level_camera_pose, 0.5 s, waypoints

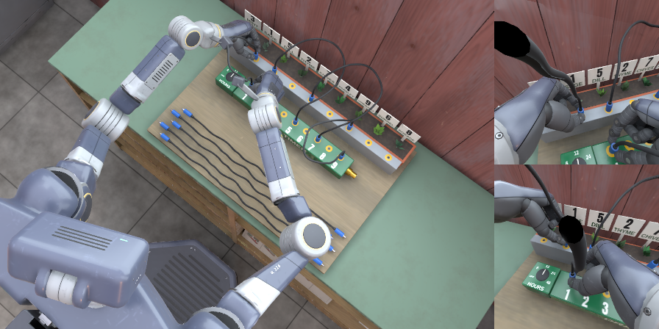R 25 1278 597, -42 84 34, 63 0 77, 1, tips 15 35 125, 16 58 126, 7 45 64, -10 43 56, -22 41 51. L 27 1250 684, 47 85 -25, -58 9 -81, 1, tips 14 -35 124, 16 -58 126, 6 -44 64, -10 -43 56, -22 -42 51. Base. Camera 1363, 1 96 28, 100 -1 0
R506820399458584534563500577001t500500500i500500500m500500500r500500500l500500500 L507812421547585475442509419001t500500500i500500500m500500500r500500500l500500500 B500500500

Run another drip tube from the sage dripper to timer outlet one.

R506821399458584534563500577000t500511496i502489496 L507814421547585475442509419001t501488496i501511496
